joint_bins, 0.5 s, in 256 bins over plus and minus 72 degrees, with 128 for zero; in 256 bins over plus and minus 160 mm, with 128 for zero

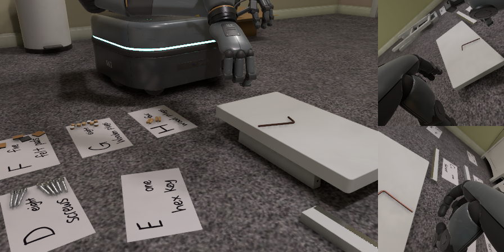R joints 29 30 -41 86 7 -74 67, 645 -191 167, -1 0 -100, 93 -37 -1, 3, tips 18 32 107, 25 59 108, 6 44 74, -13 41 66. L joints 22 32 -58 130 1 -98 69, 438 33 262, 0 0 -100, -100 0 0, 96, tips 17 13 122, 29 -106 123, 6 -107 125, -18 -107 121. Torso joints 25. Camera 1165 -704 403, -73 54 -42, 59 80 -1

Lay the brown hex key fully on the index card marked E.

155 99 118 67 124 144 144 14 128 126 129 128 131 130 128 128 129 128 128 128 128 128 128 128 128 128 128 255 128 128 128 128 128 128 128 128 128 128 128 128 128
